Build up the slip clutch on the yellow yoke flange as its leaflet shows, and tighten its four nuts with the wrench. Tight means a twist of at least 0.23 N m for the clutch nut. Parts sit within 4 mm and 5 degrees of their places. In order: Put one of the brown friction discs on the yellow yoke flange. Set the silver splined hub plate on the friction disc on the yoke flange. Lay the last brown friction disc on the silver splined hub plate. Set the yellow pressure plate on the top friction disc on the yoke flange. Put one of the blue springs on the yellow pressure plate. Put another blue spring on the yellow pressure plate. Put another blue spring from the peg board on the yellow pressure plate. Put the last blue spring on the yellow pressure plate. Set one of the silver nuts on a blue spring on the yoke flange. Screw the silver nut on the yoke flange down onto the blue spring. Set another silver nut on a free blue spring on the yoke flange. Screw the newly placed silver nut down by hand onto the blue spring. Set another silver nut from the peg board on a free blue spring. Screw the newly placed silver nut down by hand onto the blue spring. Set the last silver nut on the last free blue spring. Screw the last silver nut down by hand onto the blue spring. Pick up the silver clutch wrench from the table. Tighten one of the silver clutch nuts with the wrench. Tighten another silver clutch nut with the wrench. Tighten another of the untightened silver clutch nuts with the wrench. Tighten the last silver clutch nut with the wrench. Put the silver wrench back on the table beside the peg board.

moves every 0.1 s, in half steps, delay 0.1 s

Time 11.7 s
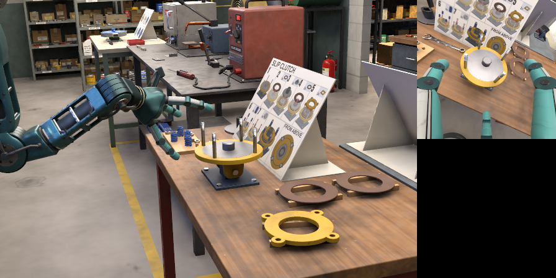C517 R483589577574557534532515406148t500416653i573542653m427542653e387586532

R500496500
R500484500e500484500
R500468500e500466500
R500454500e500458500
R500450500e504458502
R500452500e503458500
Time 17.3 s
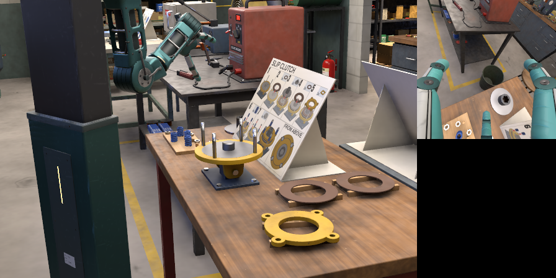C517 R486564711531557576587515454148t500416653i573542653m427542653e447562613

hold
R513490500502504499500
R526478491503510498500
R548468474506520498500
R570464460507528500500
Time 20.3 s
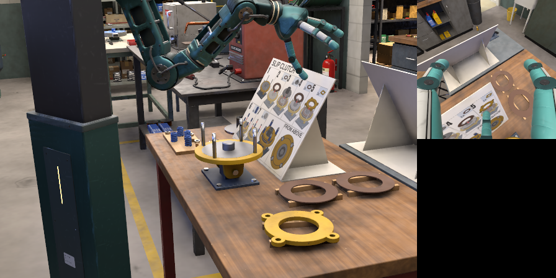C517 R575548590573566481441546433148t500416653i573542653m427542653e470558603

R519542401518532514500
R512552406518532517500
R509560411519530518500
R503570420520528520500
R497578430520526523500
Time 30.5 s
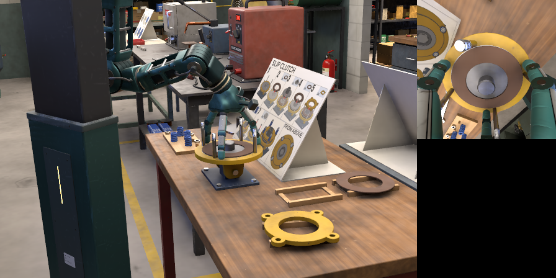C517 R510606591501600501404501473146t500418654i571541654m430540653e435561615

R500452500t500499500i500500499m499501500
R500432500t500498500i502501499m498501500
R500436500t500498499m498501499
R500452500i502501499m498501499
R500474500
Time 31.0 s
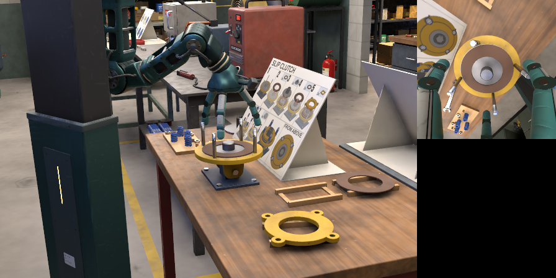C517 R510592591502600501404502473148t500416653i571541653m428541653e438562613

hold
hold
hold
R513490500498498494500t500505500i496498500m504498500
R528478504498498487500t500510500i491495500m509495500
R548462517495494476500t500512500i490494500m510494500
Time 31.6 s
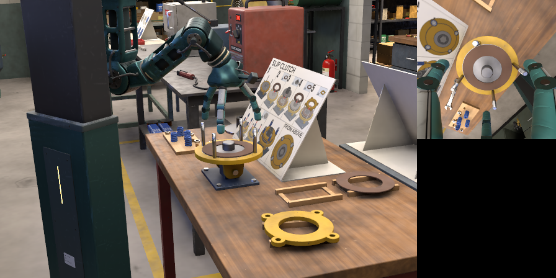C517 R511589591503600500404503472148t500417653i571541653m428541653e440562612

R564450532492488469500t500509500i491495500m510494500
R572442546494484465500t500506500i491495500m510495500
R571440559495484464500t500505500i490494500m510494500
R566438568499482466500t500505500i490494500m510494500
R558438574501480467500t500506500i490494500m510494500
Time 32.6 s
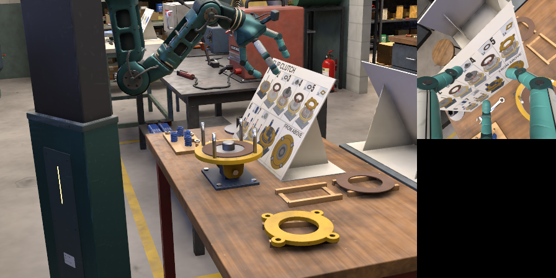C517 R544558623555583506432550447086t500443653i542524653m458524653e450562610

R527446600508478477500t500504500
R521448602510478480500t500506499i490494498m510494498
R518452604511478482500t500502500i499500500m501499500
R513456608511478484500t500506499i494497499m506496499
R511460612509478486500t500501500i504502501m496502501
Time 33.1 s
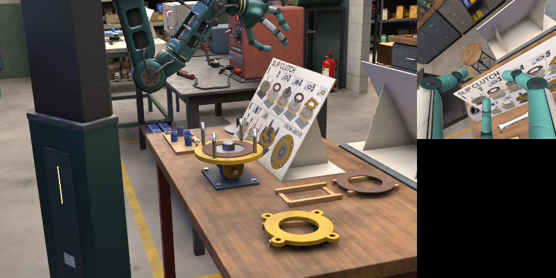C517 R552543650568569524455566440069t500453652i535520652m464521652e458561613

R508466614509478488500
R503476615508478494500
R500488617504478499500m498501500
R498502618502478503500
R494522616498480507500
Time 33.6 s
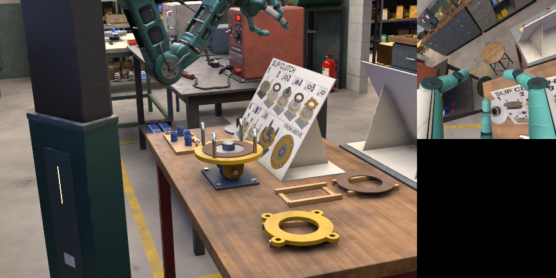C517 R553535682567562542473572437074t500454652i539522653m461523653e469558623

R492542610492482513500
R487562597486484518500
R484576582483484520500
R481590564480486523500
R479600548476488525500
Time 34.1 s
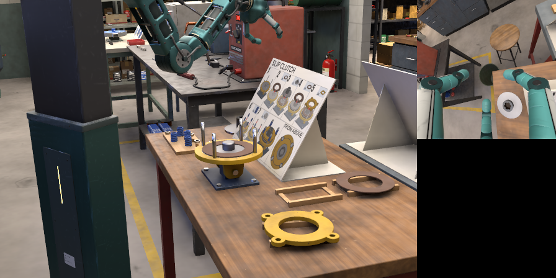C517 R551548711551573546475563426074t500454652i539522653m461523653e475553635

R473606530474492525500
R468606517472492526500
R465606503472492526500
R465606493474494525500
R462606483474496525500
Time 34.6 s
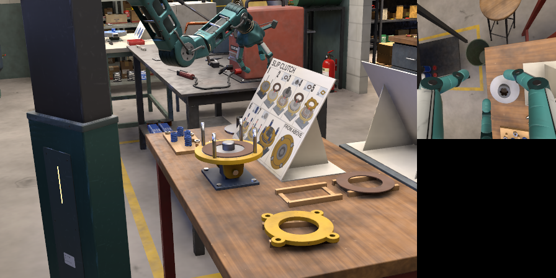C517 R542577718527592528470536412074t500454652i539522653m461523653e477549641

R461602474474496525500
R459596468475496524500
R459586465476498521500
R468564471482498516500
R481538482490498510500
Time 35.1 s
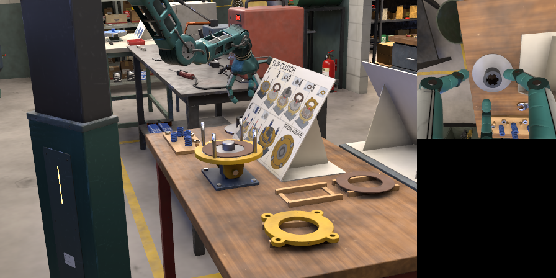C517 R531604710505600506468507405074t500454652i539522653m461523653e477549643

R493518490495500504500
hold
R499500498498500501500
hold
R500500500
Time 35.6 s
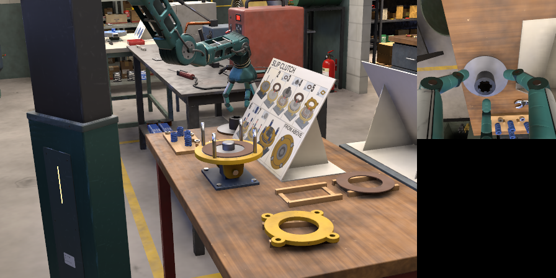C517 R528610708500600500469500405074t500454652i539522653m461523653e477548643

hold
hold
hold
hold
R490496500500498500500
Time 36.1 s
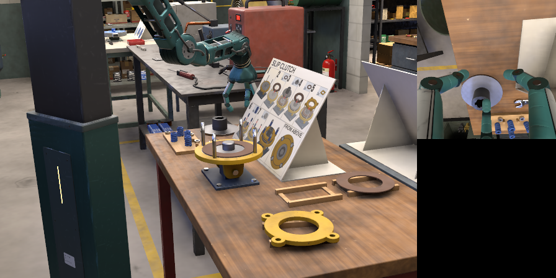C517 R528610708500600500469500405074t500454652i539522653m461523653e477548643

R474490499500496500500
R453488497500492500500
R440488497500490500500
R452498499500492500500
R472508499500494500500
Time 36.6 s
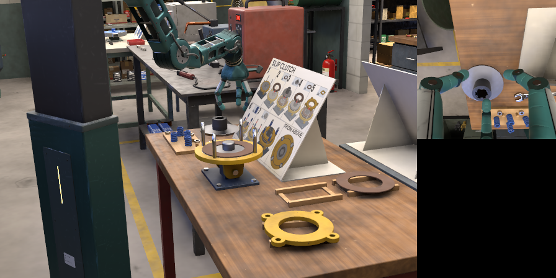C517 R519607707500600500474500404074t500454652i539522653m461523653e471552640

R487510500
R498506501
R501502502
hold
hold
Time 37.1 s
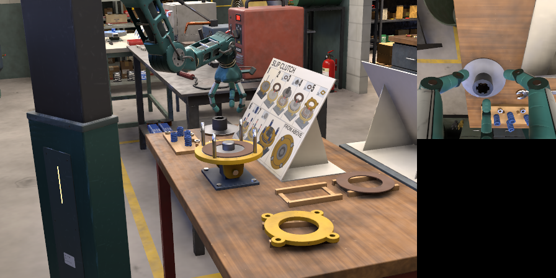C517 R515609707500600500476500403074t500454652i539522653m461523653e469553639

R492498499
R482496499
R467494499
R457496499
R467502499500498500500
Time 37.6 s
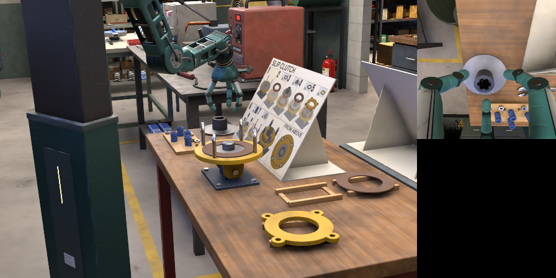C517 R511608707500600500476500403074t500454652i539522653m461523653e467554638

R482508499
R493506500
R498504501
hold
hold
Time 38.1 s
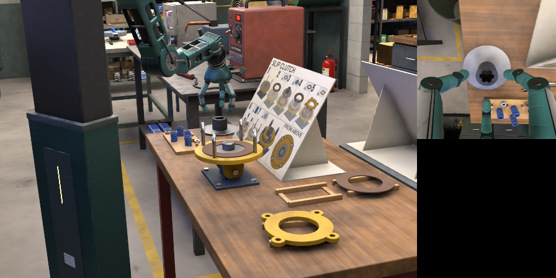C517 R506609707500600500477500403074t500454652i539522653m461523653e464556636

hold
R499514498
R499530498
R500540500498502501500
R500540500
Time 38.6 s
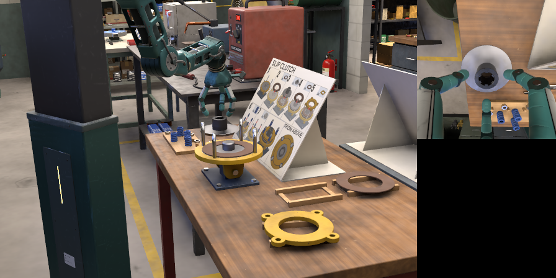C517 R506613707500600500477500403074t500454652i539522653m461523653e464556636

R500534500
R500528500
R500520500
R500514500
hold
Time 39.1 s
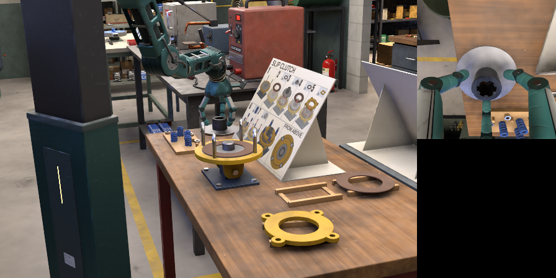C517 R506621707500600499476499403074t500454652i539522653m461523653e464555637

hold
hold
Rt500506500i495497500m505497500
Rt500511500i490494500m510494500
Rt500512500i489494500m511494500
Rt500512500i489494500m511494500
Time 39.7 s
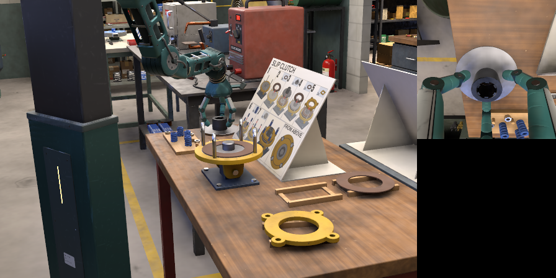C517 R506622707500600500476500403065t500459653i535520653m464521653e464555637

Rt500512500i489494500m511494500
Rt500504499i493496498m506497498
Rt500514494i480488490m519489491
Rt500524488i468482481m530483482
Rt500527487i466480479m532481480
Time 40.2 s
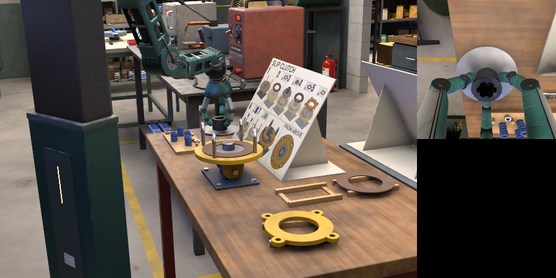C517 R506622707500600500476500403049t500467653i529517653m472516653e464555637

Rt500526488m531482481
Rm531482482
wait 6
R500492500
R500482500
R500458497502504499500
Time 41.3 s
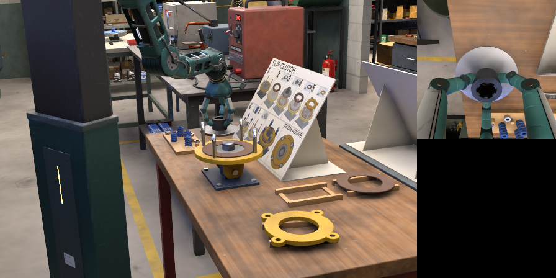C517 R506622707499600499477499403047t500468652i528516653m473516652e464555637

R501428492502506499500
R502412466502512499500
R503400438500518500500
R503408418500520500500
R506422408500520500500
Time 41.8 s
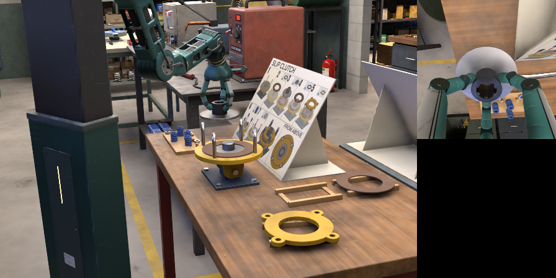C517 R507603698500600500466500406047t500468652i528516653m473516652e461558631

R505438399498520501500
R507440395500520500500
R504446392499520498500
R505452389499520498500
R505456386500520500500
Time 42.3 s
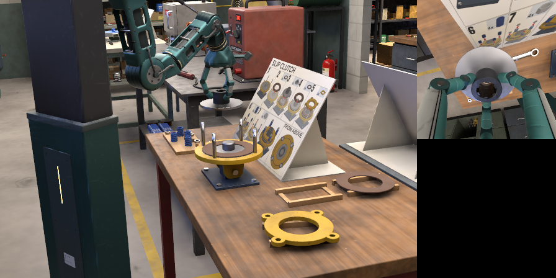C517 R508589670500600500449500414047t500468652i528516653m473516652e455561618

R507458385498518501500
R505462386497518500500
R505466386497520500500
R505470386497520500500
R505472386499520498500
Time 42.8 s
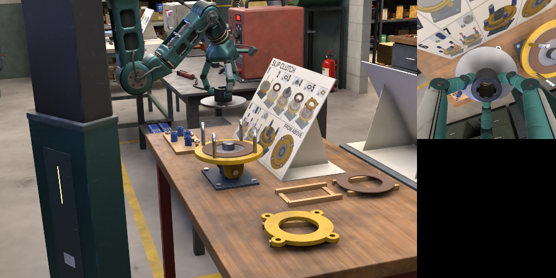C517 R509580640499600501434500425047t500468652i528516653m473516652e447562611

R506474388500520500500
R505478386498520501500
R508482387497520500500
R508486387497520500500
R506496391497522500500
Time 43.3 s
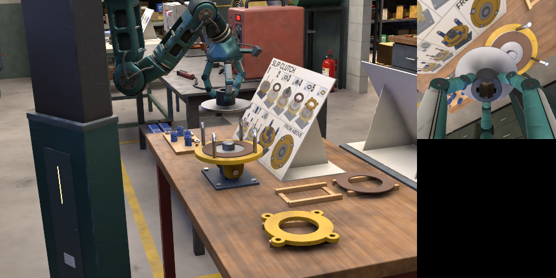C517 R510576609499600501421500439047t500468652i528516653m473516652e447562609

R504506402497522500500
R503514433499518498500
R501516464499512498500
R500508487498506501500
R500498497
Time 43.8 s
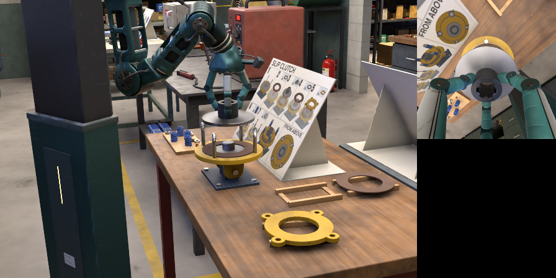C517 R511581591499600501412500452047t500468652i528516653m473516652e449562608

R501492502499502498500
R500492500
hold
hold
hold
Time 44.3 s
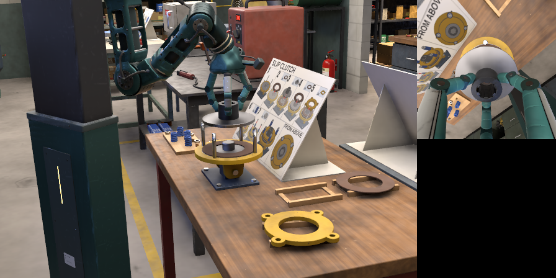C517 R511581591499600500411500453047t500468652i528516653m473516652e449562608

hold
R497498500500498500500
R497504500
R497512500
R497518500
R497528500i467480480
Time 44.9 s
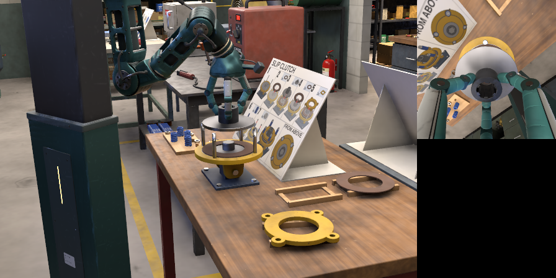C517 R511584591499600500412499453047t500468652i528516653m473516652e447562608

R497538500i467480480
R497542500i467480480
R497542500i467480480
R497534500i468480480
R498522501i468480480
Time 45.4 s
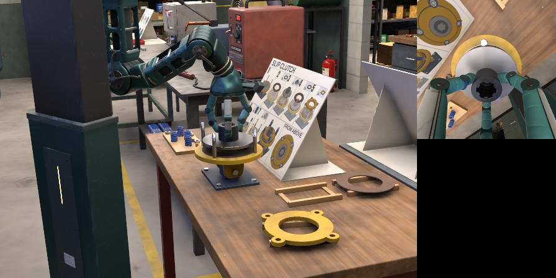C517 R510597590499600500412499453047t500468652i528516653m473516652e442562611

R498510501i468480480
R500504500i467480480
Ri468480480
Rt500525489i468480480
Ri468480480
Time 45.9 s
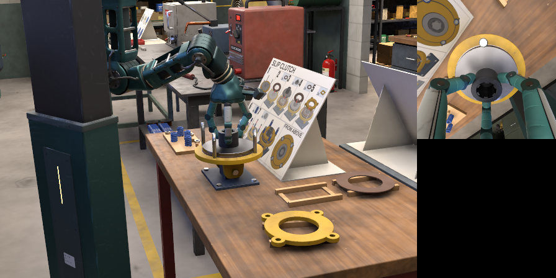C517 R511600591499600500412500453047t500468652i528516652m473516652e440562612

Ri468480480
R500492500i468480481
Ri468480481
R500494500i468480480
Ri468480480
Ri468480480
Ri468480480
Ri468480481
Ri468479481
Rt500524490i469480482m530483483
R498500501t500512496i484490493m516491494
Rt500499500i500500501m500500501
Ri501500500m499500500
R500500500t500499500i501501500m499501500
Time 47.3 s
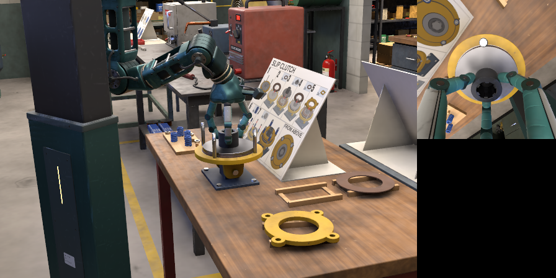C517 R511600591500600500412500453050t500467652i529517653m472516653e440562612

Rt500499499i501501499m499501499
Rt500497500i502501500m498501500
Rt500492500i507504499m493504499
Rt500494501i505503500m493504500
Rm495503500
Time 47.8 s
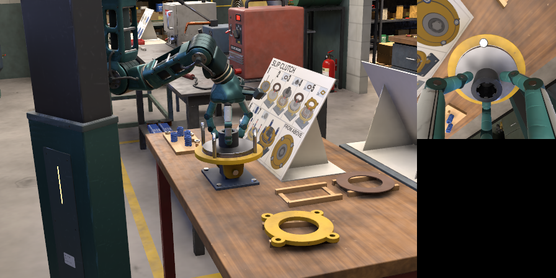C517 R511600591499600500412500453061t500461652i534519653m467519652e440562612

hold
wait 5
R500498500t500497500i503502500m498501500
R500492500t500491500i508504500m493504500
R499474498t500486500i512507500m488507500
R500456500499496498500t500483500i515509500m485509500
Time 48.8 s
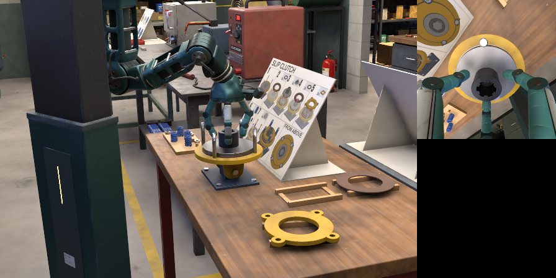C517 R510599591499600500412500453076t500453653i540523653m460523653e440562612

R502446506498484487500t500482500i516509500m484509500
R504446512498472477500t500482500i516509500m484509500
R508454517496462468500t500482500i516509500m484509500
R514462525493456463500t500483499i516509499m484509499
R517464532490454463500t500490500i512507499m488507499
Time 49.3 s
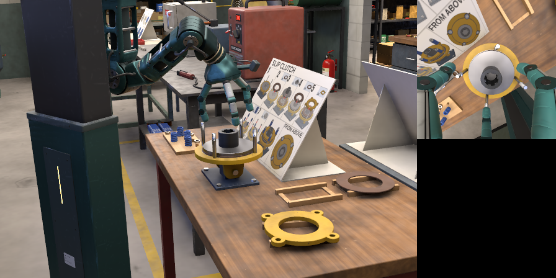C517 R512585593519598499427514433132t500425653i564537653m436537653e440562613

R520466537488454464500t500494500
R525466541487454465500t500496500i502501500
R528466544485452466500t500498499
R531464552483454468500
R536462558484456469500t500501500
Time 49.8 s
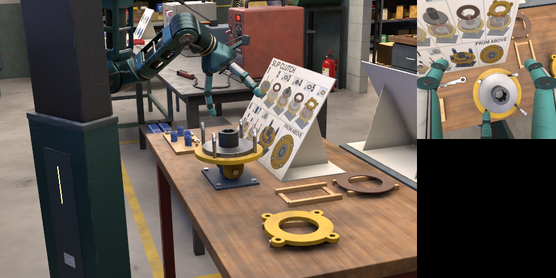C517 R520575604550586502469520407148t500415652i573542652m427542652e435561615

R542460563485456474500
R546460568488458477500
R551460575490462480500
R554460579495468484500
R556464585499474486500
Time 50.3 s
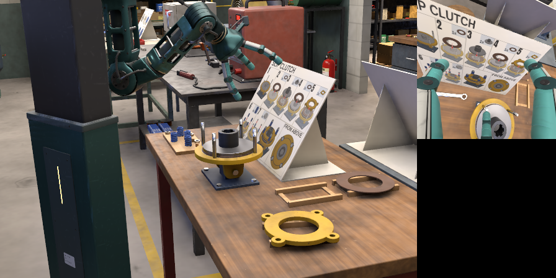C517 R533564623566574514510510401148t500416652i573542652m427542652e443562610

R559472589505482486500
R556486585510490483500
R548502574514496479500
R529516546512498483500
R512522519508500487500
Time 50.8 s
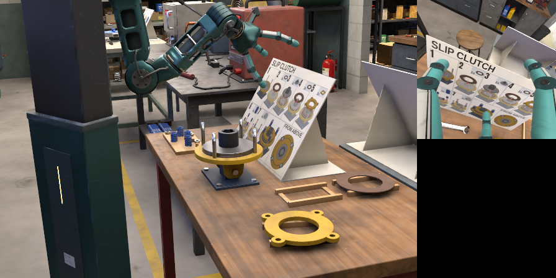C517 R548560646574562526524513404148t500416652i573542652m427542652e454562610

R502516503
hold
hold
hold
hold
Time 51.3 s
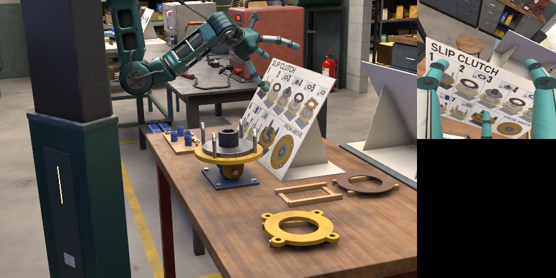C517 R548562647577558528524514404148t500416652i573542652m427542652e450562610

hold
B500500502
B500500510
B500500521
B500500533
